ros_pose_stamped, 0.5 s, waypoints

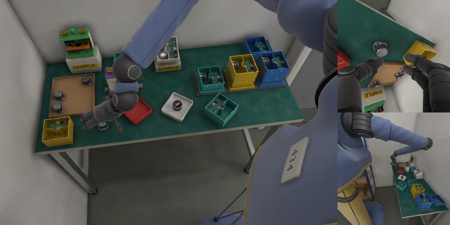R 706 -293 86, 59 -3 -81, 57 72 39, 47, tips 0 -36 176, 15 34 178, -15 34 178. Base. Camera 286 126 980, 15 -50 -85, -96 -27 -1
pose: {position: {x: 0.7056, y: -0.2929, z: 0.0857}, orientation: {x: 0.360, y: 0.881, z: 0.101, w: 0.292}}
gripper: {position: 0.0469}
thumb: {thumb_x: 0.0000, thumb_y: -0.0356, thumb_z: 0.1763}
index: {index_x: 0.0152, index_y: 0.0341, index_z: 0.1781}
middle: {middle_x: -0.0152, middle_y: 0.0336, middle_z: 0.1778}
base: {forward: 0.0000, left: 0.0000, turn_left: 0.000}

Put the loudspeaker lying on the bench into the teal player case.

pose: {position: {x: 0.7049, y: -0.2820, z: 0.0661}, orientation: {x: 0.141, y: 0.854, z: 0.062, w: 0.497}}
thumb: {thumb_x: 0.0000, thumb_y: -0.0357, thumb_z: 0.1763}
index: {index_x: 0.0152, index_y: 0.0341, index_z: 0.1780}
middle: {middle_x: -0.0152, middle_y: 0.0336, middle_z: 0.1777}
